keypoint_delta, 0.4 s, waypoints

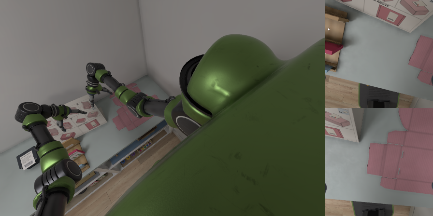R -428 700 482, -4 100 3, 65 0 76, 126, tips 0 -75 146, 12 74 147, -12 74 147. L -558 698 312, -4 100 4, 65 0 76, 126, tips 0 75 145, 12 -74 147, -12 -74 147. Base. Head -51 60. Camera 1827, 0 86 50, 100 0 0

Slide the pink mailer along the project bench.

R500499497500499501500499501t500500500 L500499497500500500501500500 B462425393
